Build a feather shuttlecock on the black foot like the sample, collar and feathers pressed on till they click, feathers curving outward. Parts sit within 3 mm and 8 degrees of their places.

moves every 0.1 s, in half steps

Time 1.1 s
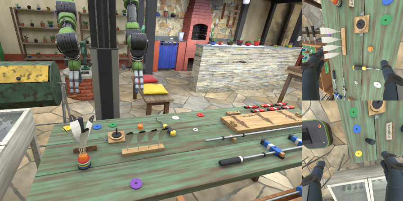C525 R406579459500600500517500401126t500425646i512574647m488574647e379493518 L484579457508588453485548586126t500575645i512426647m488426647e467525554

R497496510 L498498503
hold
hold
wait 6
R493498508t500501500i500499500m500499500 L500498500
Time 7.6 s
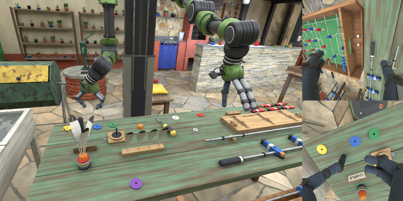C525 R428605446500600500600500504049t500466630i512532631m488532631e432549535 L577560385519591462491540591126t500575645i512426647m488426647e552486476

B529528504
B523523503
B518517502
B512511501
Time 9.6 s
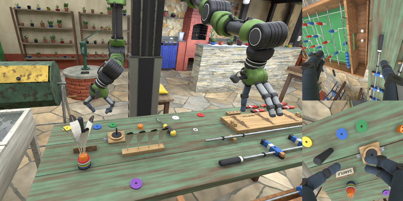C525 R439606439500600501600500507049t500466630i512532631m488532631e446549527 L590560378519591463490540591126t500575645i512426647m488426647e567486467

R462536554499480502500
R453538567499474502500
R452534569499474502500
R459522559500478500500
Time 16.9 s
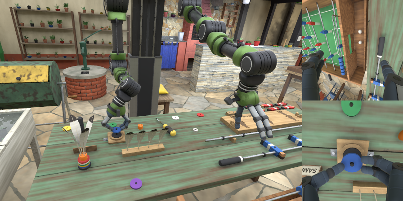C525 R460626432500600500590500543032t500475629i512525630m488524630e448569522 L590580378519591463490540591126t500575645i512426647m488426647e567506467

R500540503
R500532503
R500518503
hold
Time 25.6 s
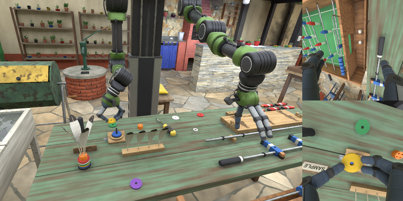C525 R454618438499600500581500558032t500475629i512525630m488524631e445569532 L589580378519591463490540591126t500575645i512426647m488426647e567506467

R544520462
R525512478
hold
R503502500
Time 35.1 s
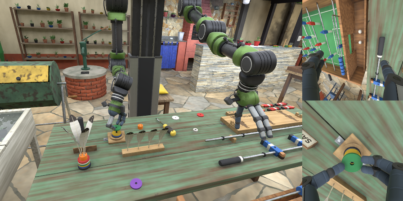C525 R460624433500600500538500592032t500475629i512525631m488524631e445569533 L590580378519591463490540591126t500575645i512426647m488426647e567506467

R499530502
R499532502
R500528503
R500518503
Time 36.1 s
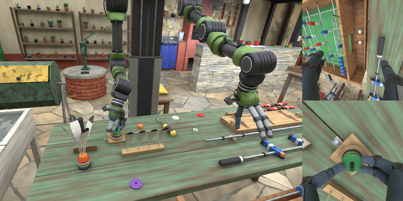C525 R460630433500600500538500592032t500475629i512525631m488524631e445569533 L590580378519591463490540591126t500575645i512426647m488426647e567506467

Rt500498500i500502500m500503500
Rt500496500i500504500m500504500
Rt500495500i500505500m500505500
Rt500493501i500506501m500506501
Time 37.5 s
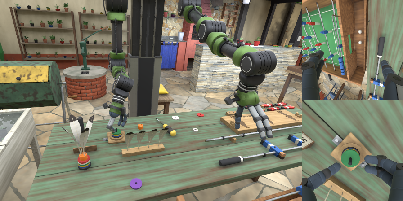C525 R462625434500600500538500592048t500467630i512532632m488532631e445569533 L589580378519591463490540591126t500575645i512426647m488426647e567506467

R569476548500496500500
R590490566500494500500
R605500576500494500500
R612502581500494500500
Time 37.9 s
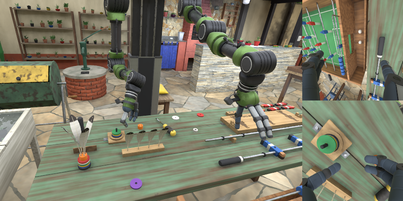C525 R475623443500600500536500593048t500467630i512532632m488532631e442569537 L590580378519591463490540591126t500575645i512426647m488426647e567506467

R614504581500494500500
R616504582501492498500
R616504582501492498500
R616502582501492498500
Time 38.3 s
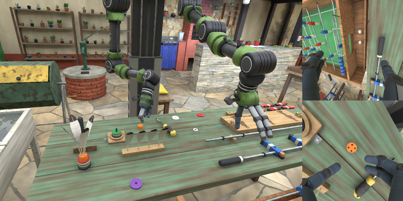C525 R497624458499600499531501595048t500467630i512532632m488532631e439569535 L590580378519591463490540591126t500575645i512426647m488426647e567506467

R618502583501494498500
R618502583501494498500
R618502583501494498500
R616504582503492500500
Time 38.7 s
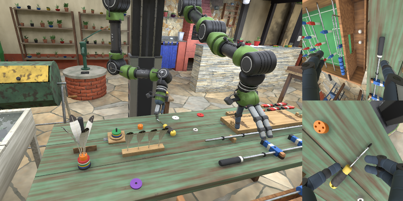C525 R517624472500600499528501596048t500467630i512532632m488532631e444569529 L590580378519591463490540591126t500575645i512426647m488426647e567506467

R616508582503492500500
R613516579
R605528574501494498500
R590540566501494498500
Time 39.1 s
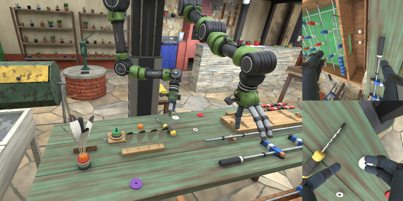C525 R536628485499600500524501597048t500467630i512532632m488532631e456569526 L590580378519591463490540591126t500575645i512426647m488426647e567506467

R566542549
R541536532
R520522517501498498500
hold
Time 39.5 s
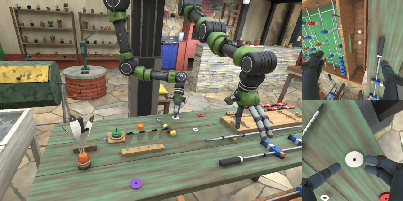C525 R543634490500600500523500597048t500467630i512532632m488532631e463568525 L590580378519591463490540591126t500575645i512426647m488426647e567506467

hold
R499500502500500500500
hold
hold
hold
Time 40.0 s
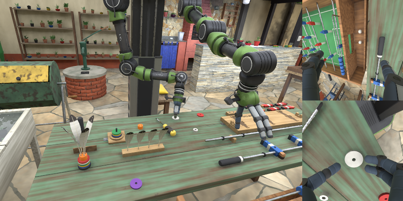C525 R544634490500600500522500597048t500467630i512532632m488532631e464568525 L590580378519591463490540591126t500575645i512426647m488426647e567506467

hold
hold
R497500500
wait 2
R498506503
R497512505
R498520506
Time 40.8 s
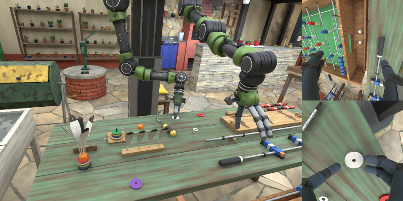C525 R543635490500600500522500597048t500467630i512532632m488532631e463568525 L590580378519591463490540591126t500575645i512426647m488426647e567506467

R499522504
R500518503
R499514502
hold
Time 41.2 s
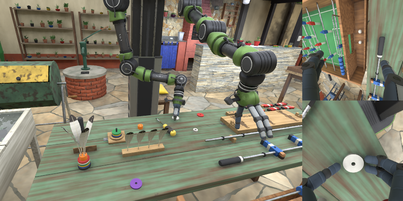C525 R543638491500600500522500597048t500467630i512532632m488532631e464567525 L590580378519591463490540591126t500575645i512426647m488426647e567506467

hold
hold
hold
Rt500505500i500495499m500495499
hold
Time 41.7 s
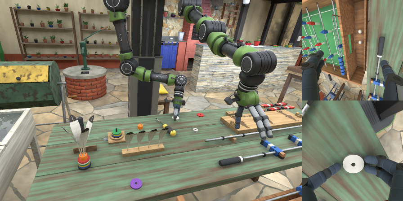C525 R543639491500600500522500597044t500469630i512530631m488530631e464567525 L590580378519591463490540591126t500575645i512426647m488426647e567506467

Rm500496499
Rt500506500i500495500m500495500
Rt500506500i500495500m500495500
Ri500495500m500495500
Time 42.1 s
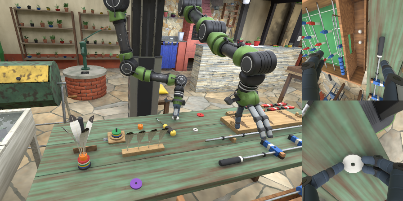C525 R543639491500600500522500597034t500474630i512525631m488526631e464567525 L590580378519591463490540591126t500575645i512426647m488426647e567506467

Rt500502499i500499499m500499499
Rt500503498i500498499m500497499
R498500503t500504497i500498498m500497498
R497492500t500506498i500496499m500495499
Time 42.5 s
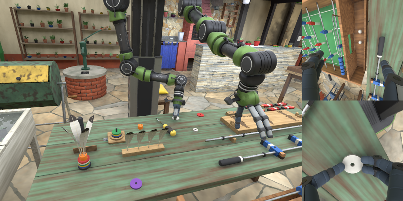C525 R543639491500600500522500597032t500476629i512525630m488526631e464567525 L590580378519591463490540591126t500575645i512426647m488426647e567506467

R491478496t500506498m500495498
R481458489i500495498m500494498
R463442479t500507497i500494498
R444430465m500493498
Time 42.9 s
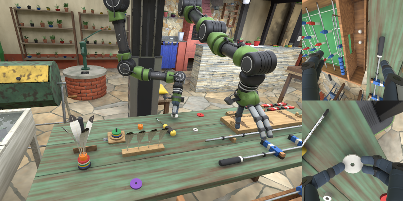C525 R541633489500600500522500597032t500476629i512525631m488526631e461568525 L590580378519591463490540591126t500575645i512426647m488426647e567506467

R425434450
R411448439
R401464433
R393478430
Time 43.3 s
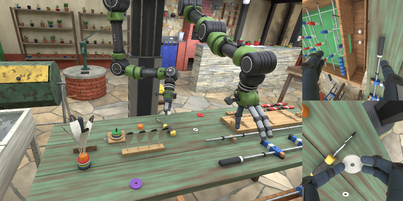C525 R525623478500600501522499597032t500476629i512524631m488526631e450569527 L590580378519591463490540591126t500575645i512426647m488426647e567506467

R391486428
R390490427
R390490427
R390490427
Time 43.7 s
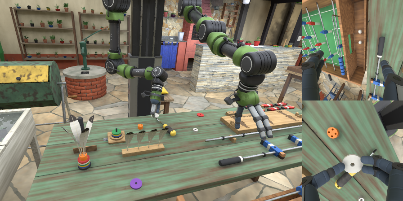C525 R506621465500600501522499597032t500476629i512524631m488526631e441569532 L590580378519591463490540591126t500575645i512426647m488426647e567506467

R390490427
R391490426
R391490426
R391490426
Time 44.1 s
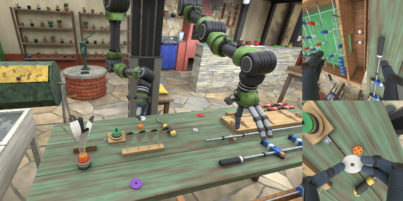C525 R489620453500600501522499597032t500476629i512524631m488526631e439569537 L590580378519591463490540591126t500575645i512426647m488426647e567506467

R390492427
R390496427
R396500429
R404508435
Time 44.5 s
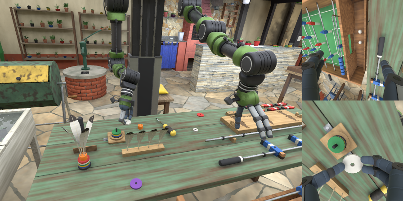C525 R471619440500600501522499597032t500476629i512524631m488526631e442569538 L590580378519591463490540591126t500575645i512426647m488426647e567506467

R424512449
R448512466
R471508482
hold
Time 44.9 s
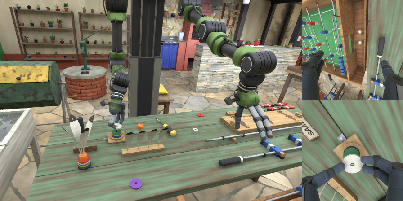C525 R460621433500600501522499597032t500476629i512524631m488526631e444569535 L589580378519591463490540591126t500575645i512426647m488426647e567506467

R496500499
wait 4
R502498501
hold
hold
R500500503
hold
hold
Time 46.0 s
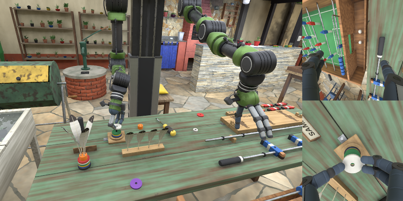C525 R460621433500600500522500597032t500476629i512524631m488526631e444569534 L590580378519591463490540591126t500575645i512426647m488426647e567506467

R499500502
R499502502
R496508502
R496512502
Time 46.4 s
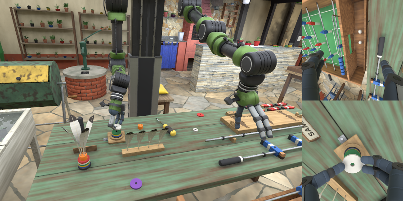C525 R460622433500600500522500597032t500476629i512524631m488526631e444569534 L590580378519591463490540591126t500575645i512426647m488426647e567506467

R498520503
R500524503
R500526503
R499522502
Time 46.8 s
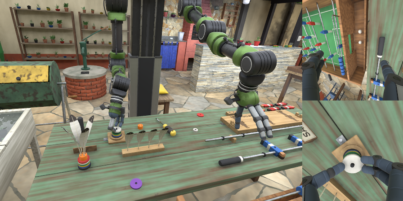C525 R460626433500600500522500597032t500476629i512524631m488526631e444569535 L589580378519591463490540591126t500575645i512426647m488426647e567506467

R499514502
hold
hold
R500500503
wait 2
Rt500503499i500497499m500496499
Rt500499500i500499500m500499500
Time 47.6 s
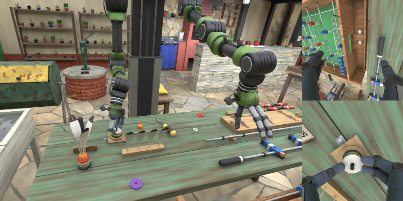C525 R459628433500600500522500597032t500476629i512524631m488526631e444569535 L590580378519591463490540591126t500575645i512426647m488426647e567506467

Rt500498500i500502500m500502500
Rt500497500i500503500m500503500
Rt500496500i500505500m500505500
Rt500493501i500507501m500507501
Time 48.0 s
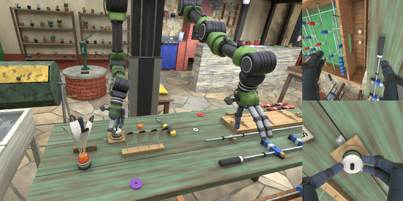C525 R459628433500600500522500597039t500472629i512528631m488529631e444569535 L590580378519591463490540591126t500575645i512426647m488426647e567506467

Rt500494501m500505501
Ri500504500m500503500
hold
Rt500499500
R500498500
hold
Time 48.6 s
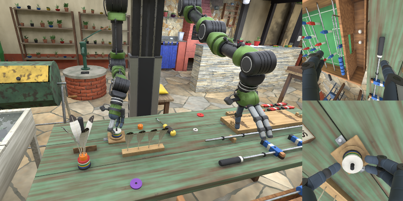C525 R459628433500600500522500597049t500467630i512533631m488533631e444569535 L590580378519591463490540591126t500575645i512426647m488426647e567506467

R502490501
R504480505
R516472512500498500500
R534470521500494500500
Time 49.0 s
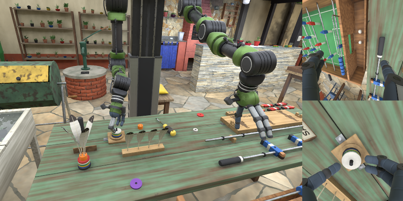C525 R461625433500600500522500598049t500467630i512533631m488533631e444569535 L589580378519591463490540591126t500575645i512426647m488426647e567506467

R560476537500492500500
R586488551500490500500
R606498562500488500500
R616502567500486500500
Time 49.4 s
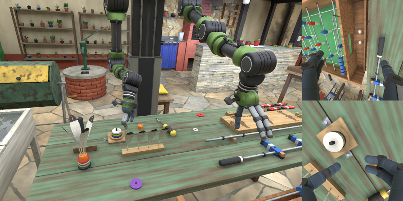C525 R476623442499600500516500599049t500467630i512533631m488533631e442569538 L590580378519591463490540591126t500575645i512426647m488426647e567506467

R618502568501486498500
R620502570500486497500
R620502570501486498500
R620500570501486498500
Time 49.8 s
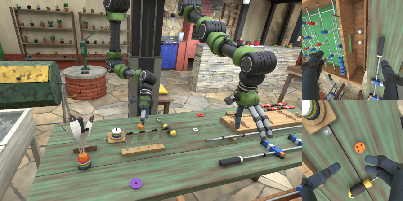C525 R496624453499600499507501600049t500467630i512533631m488533631e439569536 L590580378519591463490540591126t500575645i512426647m488426647e567506467

R620500570501486498500
R620500570501486498500
R620502570501486498500
R620500570501486498500
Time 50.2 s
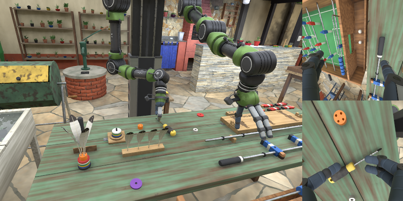C525 R517624465499600499499501600049t500467630i512533631m488533631e443569530 L590580378519591463490540591126t500575645i512426647m488426647e567506467

R620500570501486498500
R620500570501486498500
R617500570501486498500
R617500570501486498500
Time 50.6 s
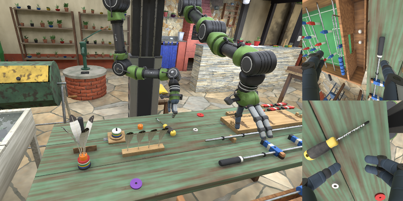C525 R537624477500600499491500600049t500467630i512533631m488533631e453569525 L590580378519591463490540591126t500575645i512426647m488426647e567506467

R617500570501486498500
R618500568501486498500
R618500568500486500500
R618500568500486500500
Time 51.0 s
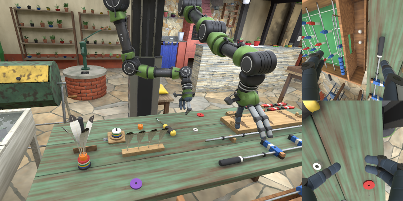C525 R555624487500600499483501599049t500467630i512533631m488533631e468566524 L590580378519591463490540591126t500575645i512426647m488426647e567506467

R617504570501486498500
R615510569501486498500
R609522564501486498500
R599534557501486498500
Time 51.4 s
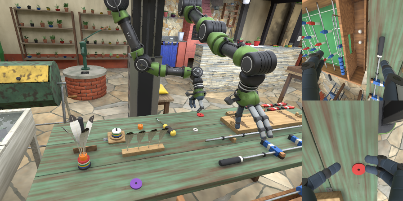C525 R576626498499600500475500597049t500467630i512533631m488533631e486560525 L590580378519591463490540591126t500575645i512426647m488426647e567506467

R579540548501488498500
R553538532
R528528520
R510514510
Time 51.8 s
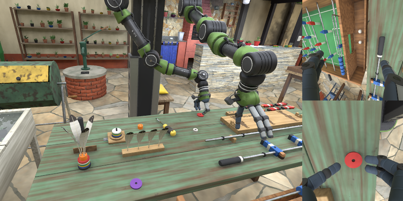C525 R587633505500600500470500596049t500467630i512533631m488533631e499553526 L590580378519591463490540591126t500575645i512426647m488426647e567506467

hold
hold
hold
hold
hold
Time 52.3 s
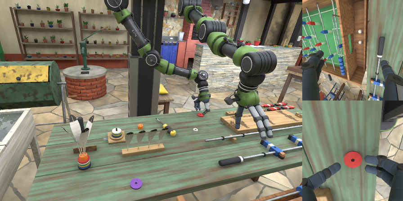C525 R588634505500600500470500596049t500467630i512533631m488533631e500552526 L590580378519591463490540591126t500575645i512426647m488426647e567506467

hold
R496498499
hold
hold
hold
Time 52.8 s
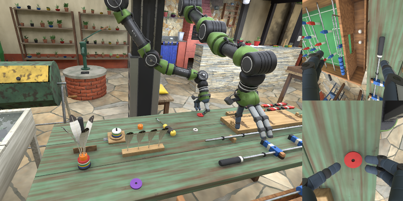C525 R587634505500600500470500596049t500467630i512533631m488533631e499553526 L590580378519591463490540591126t500575645i512426647m488426647e567506467

R499506502
R500514503
R500520503
R499522504
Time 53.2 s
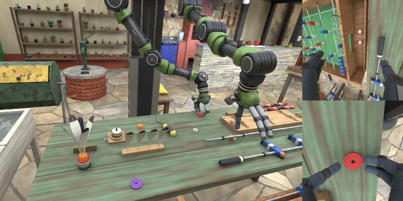C525 R588636505500600500470500596049t500467630i512533631m488533631e501552526 L590580378519591463490540591126t500575645i512426647m488426647e567506467

R498520503
R499514502
hold
R497502500
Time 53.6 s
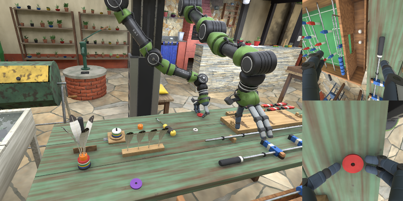C525 R588639505500600500470500596049t500467630i512533631m488533631e502550526 L590580378519591463490540591126t500575645i512426647m488426647e567506467

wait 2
Rt500505499i500495499m500495499
hold
Ri500495500
Rt500505500i500495500m500495500
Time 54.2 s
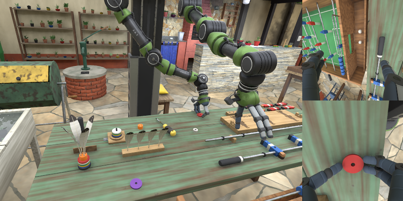C525 R588639505500600500470500596040t500471629i512528630m488529631e502550526 L590580378519591463490540591126t500575645i512426647m488426647e567506467

Rt500505500i500495500m500495500
Rt500505500i500495500m500495500
Rt500501500i500499500m500499500
Rt500503499i500498499m500498499
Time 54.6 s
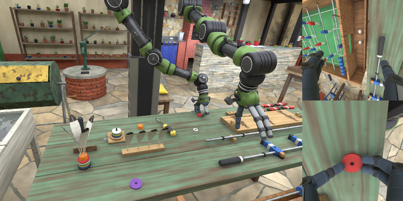C525 R588639505500600500470500596032t500475629i512525631m488525631e502550526 L590580378519591463490540591126t500575645i512426647m488426647e567506467

R496498502t500503498i500498498
R494490501t500505498i500495498m500496498
R488474496t500506498
R476454488500502500500i500494498m500495498
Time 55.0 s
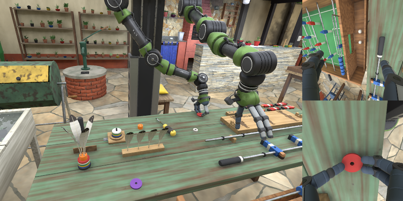C525 R587637505500600500470500595032t500475629i512525630m488525630e501552526 L590580378519591463490540591126t500575645i512426647m488426647e567506467

R455438478500506500500t500507497
R430428463500510500500
R410436451500512500500
R394452442500514500500
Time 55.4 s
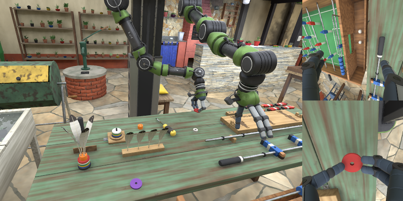C525 R578626500501600500475500597032t500475629i512525630m488524630e487560525 L590580378519591463490540591126t500575645i512426647m488426647e567506467

R383470437499514502500
R378482434499514502500
R375490431499514502500
R375492431499514502500
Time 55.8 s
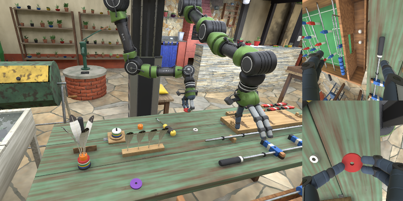C525 R558622488500600500483500599032t500475629i512525630m488524630e470566523 L590580378519591463490540591126t500575645i512426647m488426647e567506467

R375494431499514502500
R375492431500514500500
R375494431500514500500
R376492432499514502500
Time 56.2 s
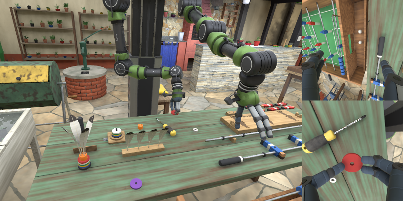C525 R536621476501600500491500600032t500475629i512525630m488524630e454569525 L590580378519591463490540591126t500575645i512426647m488426647e567506467

R376494432499514502500
R376492432499514502500
R376494432497516500500
R376492432497516500500
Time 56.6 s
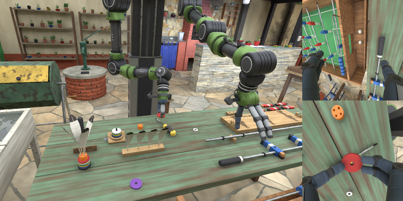C525 R515620464500600500500500600032t500475629i512525630m488524630e444569530 L590580378519591463490540591126t500575645i512426647m488426647e567506467

R376492432499514502500
R376492432499514502500
R376494432499514502500
R376494432499514502500
